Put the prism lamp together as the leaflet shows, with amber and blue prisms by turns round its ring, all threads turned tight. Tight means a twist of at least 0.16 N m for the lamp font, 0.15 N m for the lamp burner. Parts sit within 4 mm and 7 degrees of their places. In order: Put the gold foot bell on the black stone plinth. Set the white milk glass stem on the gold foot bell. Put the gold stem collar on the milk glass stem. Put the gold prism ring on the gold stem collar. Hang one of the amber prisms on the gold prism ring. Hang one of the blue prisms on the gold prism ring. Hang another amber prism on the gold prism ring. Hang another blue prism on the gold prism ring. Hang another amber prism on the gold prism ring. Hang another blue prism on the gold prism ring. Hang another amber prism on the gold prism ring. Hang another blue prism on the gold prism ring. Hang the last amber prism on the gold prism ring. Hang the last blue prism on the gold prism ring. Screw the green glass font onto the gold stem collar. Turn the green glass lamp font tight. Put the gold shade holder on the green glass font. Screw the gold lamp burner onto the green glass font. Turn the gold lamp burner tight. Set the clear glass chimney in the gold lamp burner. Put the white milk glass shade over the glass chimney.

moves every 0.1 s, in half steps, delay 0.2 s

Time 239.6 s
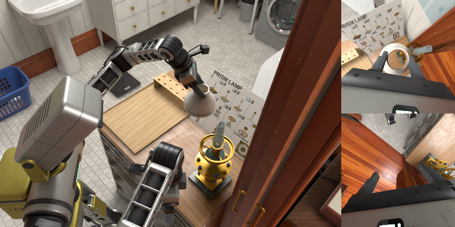C549 R501693335500600500495500600110e469650272 L534675426552585500501500400056e460669465

L522474463
L510490485
hold
hold
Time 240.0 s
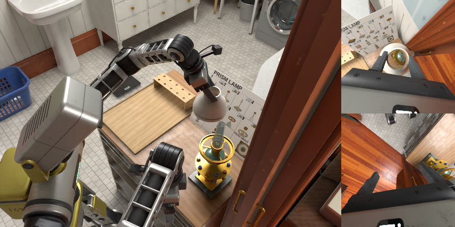C549 R501693335500600500495500600110e469650272 L539669417553585501501500400056e466664455

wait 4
L505498489
L513496474
L526498451
L537498435
